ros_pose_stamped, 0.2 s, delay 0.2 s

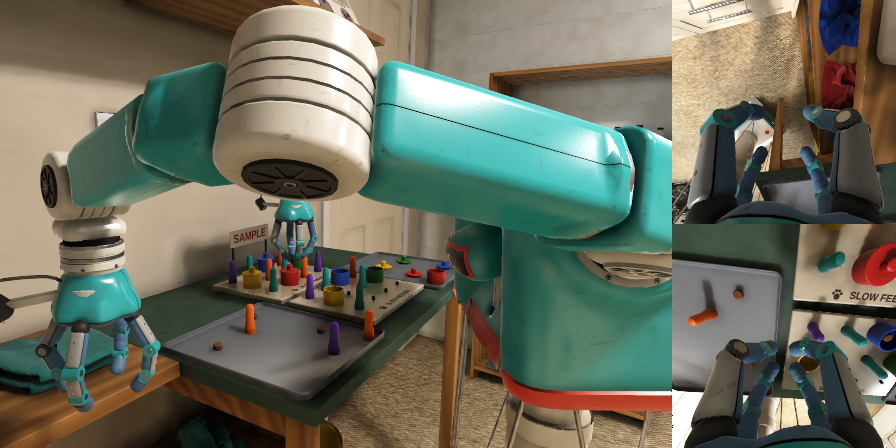R 453 -276 135, 0 0 -100, -91 -42 0, 23, tips 0 -19 122, 17 0 122, 0 18 122, -17 0 122. L 576 244 111, 0 1 -100, 99 13 1, 60, tips 0 37 123, 37 0 123, 0 -37 123, -37 0 123. Base. Camera 289 676 363, 8 -98 -16, -100 -8 1
right_pose: {position: {x: 0.4531, y: -0.2763, z: 0.1348}, orientation: {x: 0.842, y: -0.540, z: 0.000, w: 0.002}}
right_gripper: {position: 0.0230}
right_thumb: {thumb_x: 0.0000, thumb_y: -0.0186, thumb_z: 0.1223}
right_index: {index_x: 0.0167, index_y: 0.0000, index_z: 0.1217}
right_middle: {middle_x: 0.0000, middle_y: 0.0179, middle_z: 0.1216}
right_ring: {ring_x: -0.0168, ring_y: 0.0000, ring_z: 0.1220}
left_pose: {position: {x: 0.5756, y: 0.2442, z: 0.1114}, orientation: {x: -0.659, y: -0.752, z: -0.003, w: 0.000}}
left_gripper: {position: 0.0598}
left_thumb: {thumb_x: 0.0000, thumb_y: 0.0366, thumb_z: 0.1232}
left_index: {index_x: 0.0366, index_y: 0.0000, index_z: 0.1229}
left_middle: {middle_x: 0.0000, middle_y: -0.0366, middle_z: 0.1231}
left_ring: {ring_x: -0.0367, ring_y: 0.0000, ring_z: 0.1232}
base: {forward: 0.0000, left: 0.0000, turn_left: 0.000}

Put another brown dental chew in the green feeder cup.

right_pose: {position: {x: 0.4973, y: -0.1882, z: 0.1169}, orientation: {x: 0.826, y: -0.563, z: 0.003, w: 0.001}}
right_gripper: {position: 0.0281}
right_thumb: {thumb_x: 0.0000, thumb_y: -0.0209, thumb_z: 0.1234}
right_index: {index_x: 0.0210, index_y: 0.0000, index_z: 0.1231}
right_middle: {middle_x: 0.0000, middle_y: 0.0209, middle_z: 0.1231}
right_ring: {ring_x: -0.0210, ring_y: 0.0000, ring_z: 0.1234}
left_pose: {position: {x: 0.5755, y: 0.2443, z: 0.1114}, orientation: {x: -0.659, y: -0.752, z: -0.003, w: 0.000}}
left_gripper: {position: 0.0600}
left_thumb: {thumb_x: 0.0000, thumb_y: 0.0373, thumb_z: 0.1233}
left_index: {index_x: 0.0373, index_y: 0.0000, index_z: 0.1232}
left_middle: {middle_x: 0.0000, middle_y: -0.0367, middle_z: 0.1230}
left_ring: {ring_x: -0.0367, ring_y: 0.0000, ring_z: 0.1231}
